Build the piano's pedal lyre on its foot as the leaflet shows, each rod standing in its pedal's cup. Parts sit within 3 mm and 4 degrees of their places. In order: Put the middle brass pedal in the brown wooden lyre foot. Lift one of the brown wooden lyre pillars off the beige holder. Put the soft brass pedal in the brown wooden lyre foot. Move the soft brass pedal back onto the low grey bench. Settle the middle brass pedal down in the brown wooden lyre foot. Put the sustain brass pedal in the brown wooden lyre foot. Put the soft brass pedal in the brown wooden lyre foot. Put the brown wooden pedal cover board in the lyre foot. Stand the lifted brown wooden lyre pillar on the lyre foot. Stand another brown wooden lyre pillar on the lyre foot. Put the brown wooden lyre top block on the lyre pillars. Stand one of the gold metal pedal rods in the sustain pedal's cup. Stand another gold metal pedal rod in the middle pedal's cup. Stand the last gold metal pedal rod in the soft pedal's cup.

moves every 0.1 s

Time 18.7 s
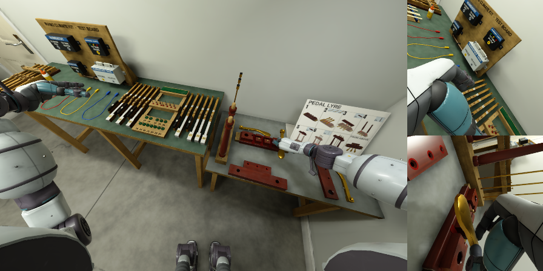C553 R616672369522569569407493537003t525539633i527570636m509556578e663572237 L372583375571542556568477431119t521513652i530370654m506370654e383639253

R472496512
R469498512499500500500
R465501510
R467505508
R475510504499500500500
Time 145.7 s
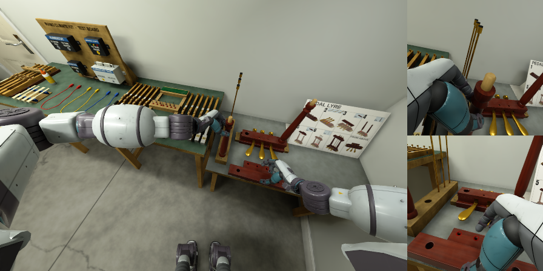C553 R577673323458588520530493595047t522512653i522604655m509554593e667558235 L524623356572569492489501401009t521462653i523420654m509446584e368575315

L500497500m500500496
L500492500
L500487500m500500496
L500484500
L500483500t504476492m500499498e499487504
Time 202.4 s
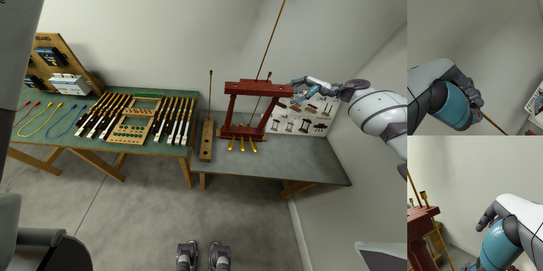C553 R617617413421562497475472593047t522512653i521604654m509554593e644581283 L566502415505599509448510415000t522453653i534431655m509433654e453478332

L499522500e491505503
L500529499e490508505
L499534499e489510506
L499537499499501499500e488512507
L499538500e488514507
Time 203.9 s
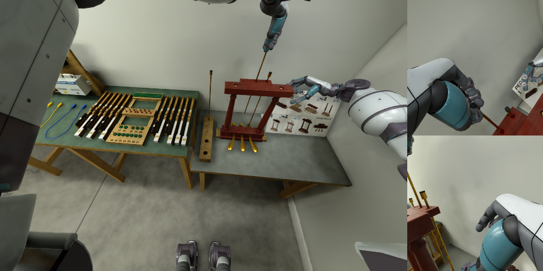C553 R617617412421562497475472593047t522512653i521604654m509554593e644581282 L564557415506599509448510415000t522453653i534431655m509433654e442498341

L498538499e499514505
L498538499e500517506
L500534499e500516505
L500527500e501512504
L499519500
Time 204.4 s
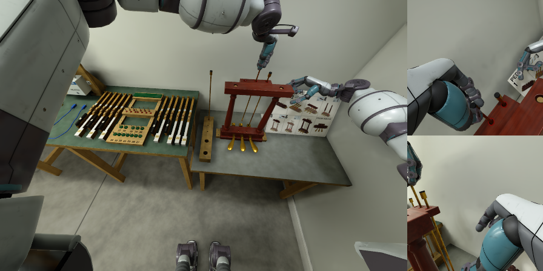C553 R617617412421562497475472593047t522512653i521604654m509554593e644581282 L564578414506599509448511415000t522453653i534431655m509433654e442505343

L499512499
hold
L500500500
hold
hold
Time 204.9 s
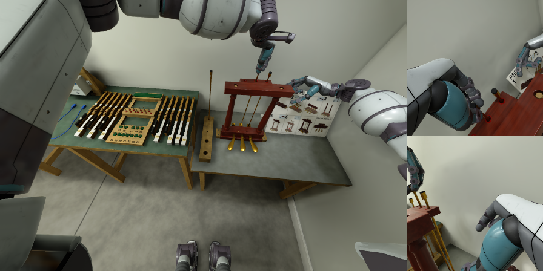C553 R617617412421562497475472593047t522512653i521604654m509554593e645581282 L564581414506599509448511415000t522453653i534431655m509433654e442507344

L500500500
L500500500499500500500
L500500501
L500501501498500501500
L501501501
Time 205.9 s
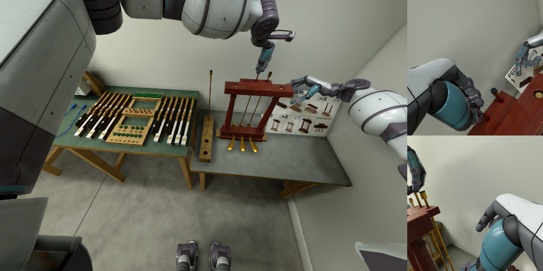C553 R617617412421562497475472593047t522512653i521604654m509554593e645581282 L564581415505600506448508415000t522453653i534431655m509433654e443508344

hold
hold
L500503500
L499507500
L499510499
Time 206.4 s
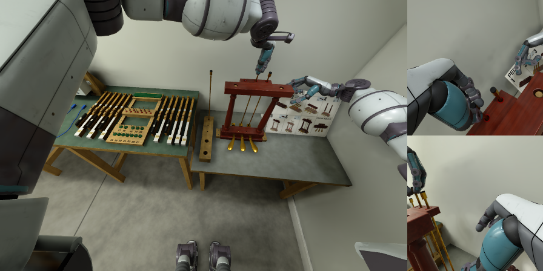C553 R617617412421562497475472593047t522512653i521604654m509554593e645581282 L564583415505600506448508415000t522453653i534431655m509433654e443509344

L499509500
L500508500e502501500
L500507500
L500504499
hold
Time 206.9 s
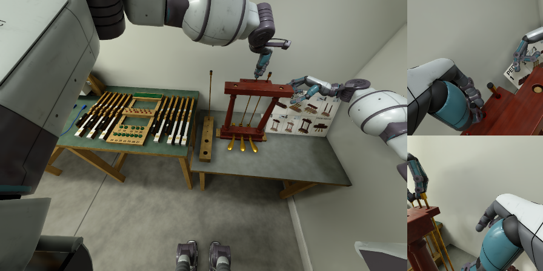C553 R617617413421562497475472593047t522512653i521604654m509554593e644581283 L564587415506600506448508415000t522453653i534431655m509433654e443510345

L500500500
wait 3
Lt500493498i499504499m500503499
L500499500t500498500i500501500m500501500
Lt500501500i500499500m500499500
L500498500
Lt500501499i500499499m500499499
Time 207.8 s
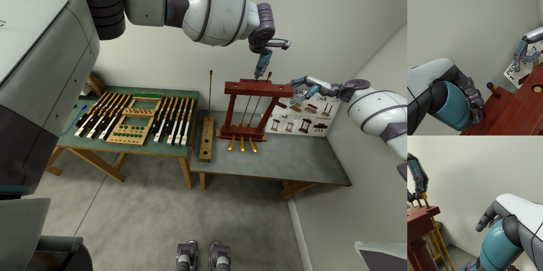C553 R617618413421562497475472593047t522512653i521604654m509554593e644581283 L564587415505600506448508415003t522454653i534430655m509432654e443510345

L499497500i500499500m500499500
L499496500t500504500i500497500m500496500
L499494500t500507500i500492500m500490500
L500491499t500510501i500488500m500486500
L498488499t500509500m500488500
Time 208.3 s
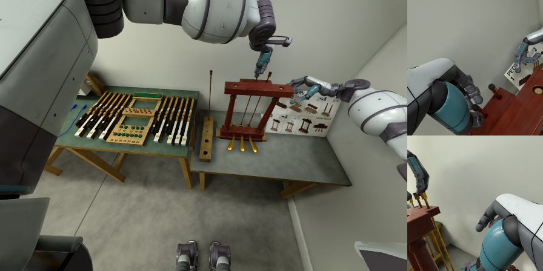C553 R617617413421562497475472593047t522512653i521604654m509554593e644581283 L564585415505600506448508415014t522459653i534424655m509425654e443509345

L492483501i500495500m500494501
L483482504499501500500e484490497
L468489508499502500500t500501500e473494497
L456500512499502500500e464502498
L449505516499502499500e458506497
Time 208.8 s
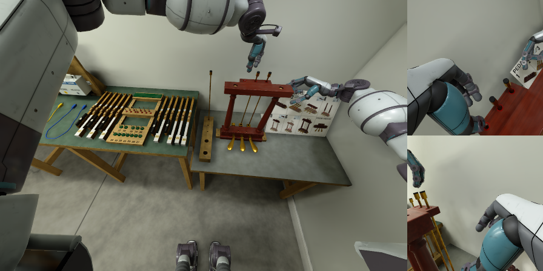C553 R617617413421562497475472593047t522512653i521604654m509554593e644581283 L552579418505600506446508416029t521467653i534417655m509417655e432506344

L447509516499503500500
L448505515
L448501514500502500500e460507493
L448497513500502500500e460503490
L448495512500502500500e462503489
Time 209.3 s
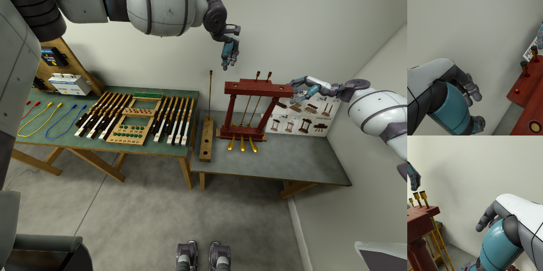C553 R617617413421562497475472593047t522512653i521604654m509554593e644581283 L524580426506600505443508418030t521467653i534417655m509417655e410510340

L452496510e465505489
L458500508500501500500e470506490
L472508505e481507494
L486512503500501500500e490507498
L497509501
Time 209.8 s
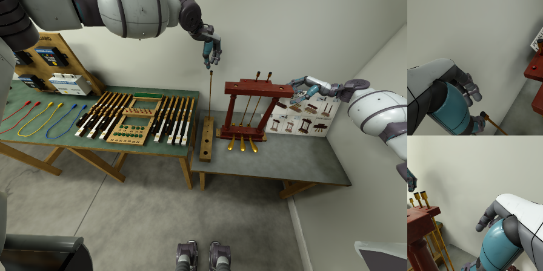C553 R617617413421562497475472593047t522512653i521604654m509554593e645581283 L506582429507600506441509420030t521467653i534417655m509417655e397513336

L500505500
hold
hold
hold
hold
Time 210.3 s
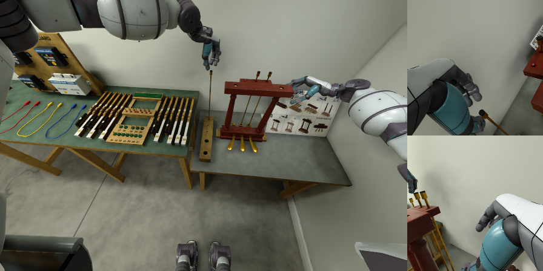C553 R617617412421562497475472593047t522512653i521604654m509554593e645581283 L506583429506600506441508420030t521467653i534417655m509417655e397514336

L501508501
L501516501
L501521501
L501519502500499500500
L501516501
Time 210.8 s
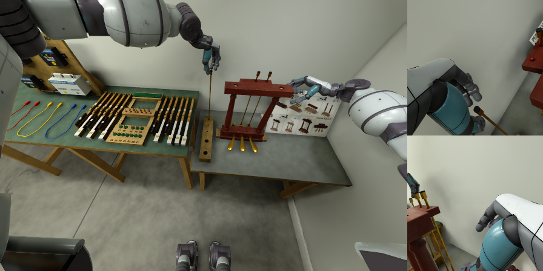C553 R617617412421562497475472593047t522512653i521604654m509554593e645581282 L506590430506600505441508419030t521467653i534417655m509417655e398518337

L500514500e502503501
L500507500
hold
hold
hold
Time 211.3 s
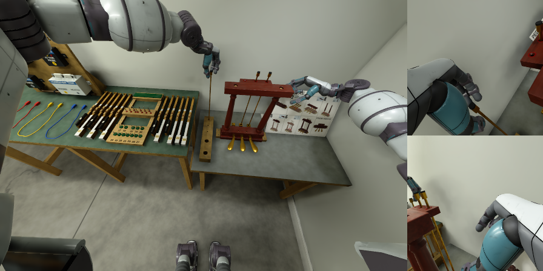C553 R617618413421562497475472593047t522512653i521604654m509554593e644581283 L507594430506600506442508419030t521467653i534417655m509417655e398519338

Lt500499500i500502500m500502500
Lt500496500i500506500m500506500
hold
Lt500496501i500506500m500506500
Lt500497501i500506500m500506500
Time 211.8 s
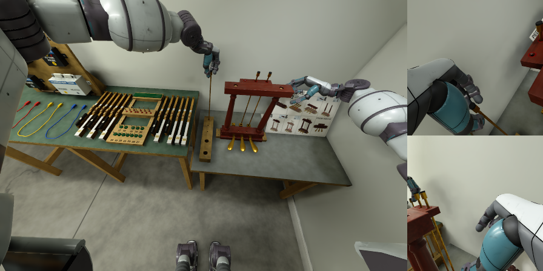C553 R617617413421562497475472593047t522512653i521604654m509554593e644581283 L507594430506600506442508419019t522463653i534424655m509424655e398519338

Lt500496500i500506500m500506500
Lt500494500i499506500m500506500
Lt500494500i499506500m500506500
Lt500495500i500506500m500506500
Lt500494500i500506500m500506500
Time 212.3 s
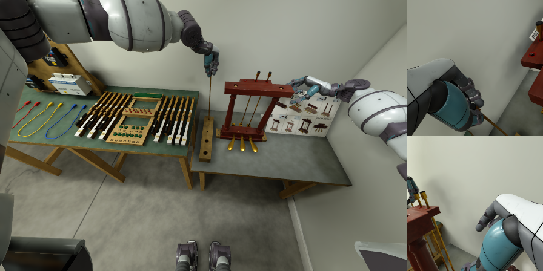C553 R617617413421562497475472593047t522512653i521604654m509554593e644581283 L507594430506600506442508419005t522457654i534432655m509432655e398519338

Lt500496499i500502499m500501499
Lt500492497i499503498m500502497
Lt501488495i498504497m500504496
Li498505498
Lt501488497i499506498m500506498
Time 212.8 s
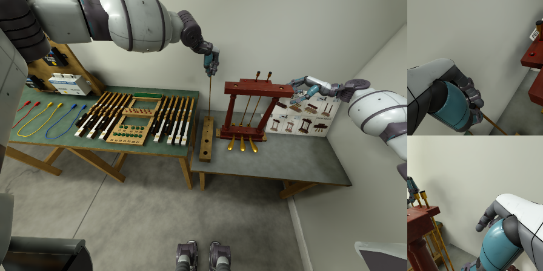C553 R617617412421562497475472593047t522512653i521604654m509554593e644581283 L507594430506600506442508419001t522454653i533432655m509432654e398519338

hold
hold
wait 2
L500499500
L500497500
L500493500
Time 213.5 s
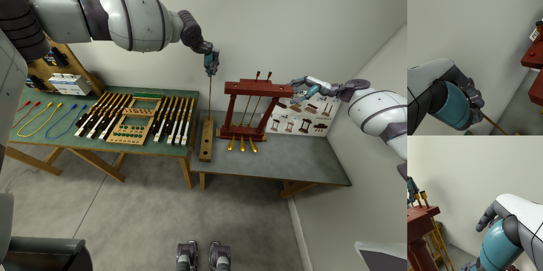C553 R617617412421562497475472593047t522512653i521604654m509554593e644581283 L507594430506600506442508419001t522454653i534433655m509432655e398519338

L500490500
L500486501
L500483501
L501478501
L502473500e502486498
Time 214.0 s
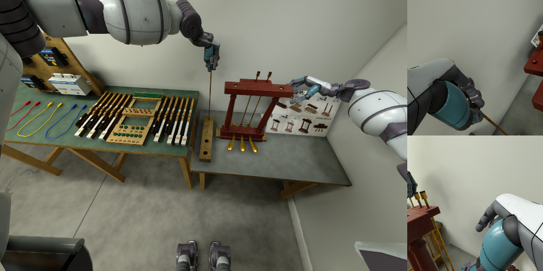C553 R617617412421562497475472593047t522512653i521604654m509554593e644581283 L507586430506600506442508419001t522454653i534433655m509432655e398516337

L503467499500500501500e503482497
L505462499501499501500e505480497
L508459498501499501500e506480497
L510456498501499501500e508478497
L511454497501499501500e510477497
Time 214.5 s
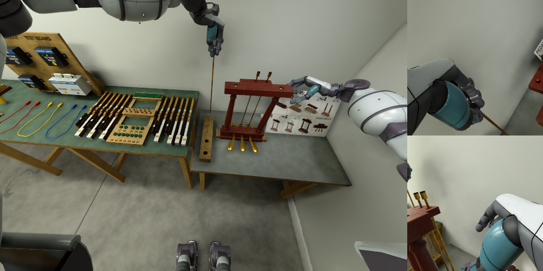C553 R617618412421562497475472593047t522512653i521604654m509554593e644581283 L510566430505600507443508419001t522454653i534433655m509432655e401506336

L513450497501499501500e512475496
L515448496502498501500e515473496
L517450494501498502500e518473496
L519450493502498502500e519474496
L520447494e519475495
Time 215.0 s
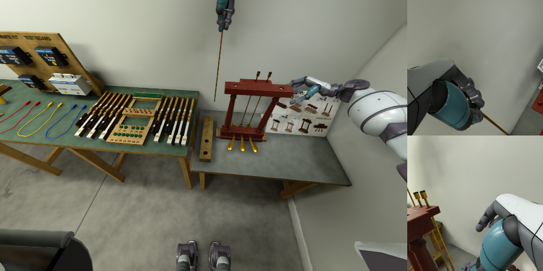C553 R617618413421562497475472593047t522512653i521604654m509554593e644581283 L517540427502600509445509417001t522454653i534433655m509432655e408492334

L521448493501498501500e522475495
L521449493501498501500e522475493
L522450492e524476494
L523447492501499500500e525477493
L524454491501499499500e525482495
